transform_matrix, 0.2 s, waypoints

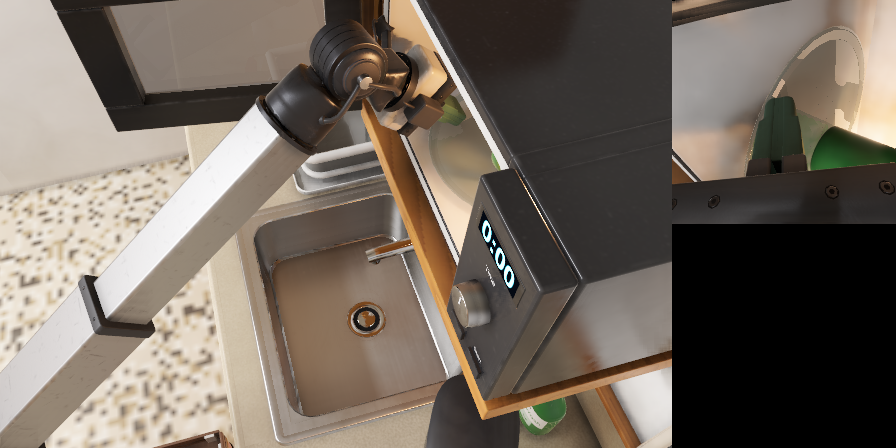R 962 223 1447, 75 2 -66, 66 2 75, 0. Camera 699 -285 2014, 11 55 -83, 97 -25 -4
matrix: -0.033 0.659 0.752 0.962 0.999 0.023 0.024 0.223 -0.002 0.752 -0.659 1.447; gripper: 0.000

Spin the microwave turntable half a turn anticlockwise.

matrix: 0.043 0.666 0.744 0.943 0.999 -0.027 -0.034 0.198 -0.003 0.745 -0.667 1.442
